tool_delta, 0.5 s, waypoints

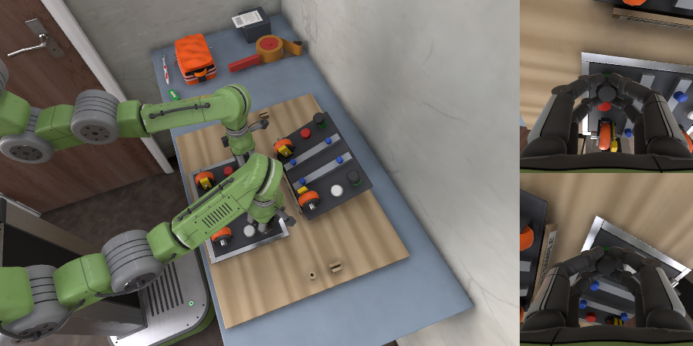R -41 785 294, 0 100 0, -66 0 -75, 6, tips 19 -11 145, 18 11 146, -18 12 145, -18 -12 145. L -111 784 493, 0 100 0, 42 0 -91, 5, tips 20 10 144, 18 -10 145, -18 -11 145, -18 13 145. Base. Camera 856, -7 87 49, 100 8 0

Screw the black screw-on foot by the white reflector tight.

R499500500500499624494t499518490i500471483m500472484r500528484 L501501499500500624495t499484492i500528484m500528484r500472485 B500500500
